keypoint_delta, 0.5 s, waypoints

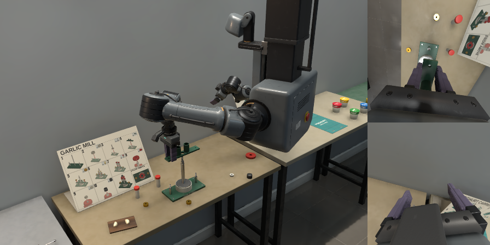R 160 779 1989, -34 58 74, 52 -54 66, 94. L -95 883 1498, 0 100 0, -58 0 81, 34. Base. Camera 1919, -2 43 90, 100 4 0

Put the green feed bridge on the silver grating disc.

R500500500 L497528496519500472480499526 B500500500
